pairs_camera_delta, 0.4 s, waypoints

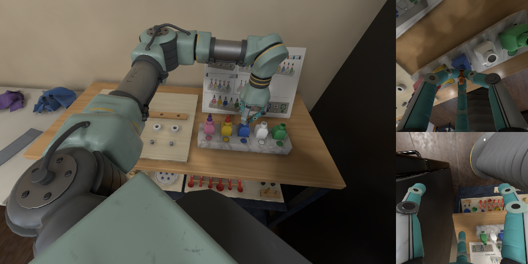R 395 191 203, 0 66 75, -76 -49 43, 142, tips 0 -82 147, 71 41 147, -71 41 147. L 183 -48 598, 0 66 75, 99 8 -7, 10, tips 0 11 146, 12 -7 146, -12 -6 146. Base. Head 41 49. Camera 1401, 0 -66 -75

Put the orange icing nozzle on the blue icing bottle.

R: position x=+0 y=+0 z=+0 | L: position x=+0 y=-1 z=+0 rotation rx=+0.0 ry=+0.1 rz=+0.0 grip=+1 thumb thumb_x=+0 thumb_y=+2 thumb_z=+0 index index_x=+1 index_y=-1 index_z=+0 middle middle_x=-1 middle_y=-1 middle_z=+0 | base forward=+0 left=+0 turn_left=+0.0 | head pan=-0.1 tilt=+0.0
